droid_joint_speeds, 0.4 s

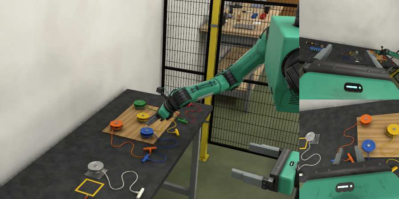R joints 30 30 -56 102 0 -74 -114, 632 -162 159, 70 -10 -71, -13 -99 1, 36. L joints -39 31 80 113 -52 72 -51, 283 622 502, 91 -40 -7, -40 -91 7, 110. Torso joints 885. Base. Camera 406 1415 1020, 13 -90 -42, -99 -15 2

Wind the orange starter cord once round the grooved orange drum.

[-0.03, 0.12, -0.11, -0.06, 0.12, 0.43, -0.19, 0.64, 0.00, 0.00, 0.00, 0.00, 0.00, 0.00, 0.00, 0.00, 0.000, 0.000, 0.000, 0.000]
